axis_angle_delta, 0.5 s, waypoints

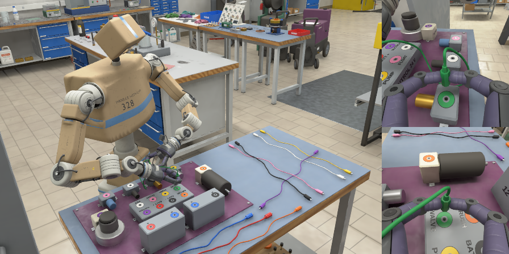R 424 -219 90, 56 66 -50, 77 -64 0, 7, tips 0 -12 130, 0 12 131. L 265 -197 87, -32 -89 -33, -94 34 0, 6, tips 0 12 129, 0 -11 130. Base. Camera 995 -1267 906, -39 81 -44, 91 41 -4

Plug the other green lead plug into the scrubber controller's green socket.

right position: -0.4 -0.4 -2.8; rotation: -0.34 -0.94 0.00 1.0; gripper: 0.0; thumb: 0.0 2.4 -1.9; index: 0.0 -3.4 -3.2
left position: 0.3 0.7 -2.8; rotation: -0.70 -0.71 0.04 0.4; gripper: 0.0; thumb: 0.0 -2.1 -1.5; index: 0.0 3.4 -3.3
base: 0.0 0.0 0.0
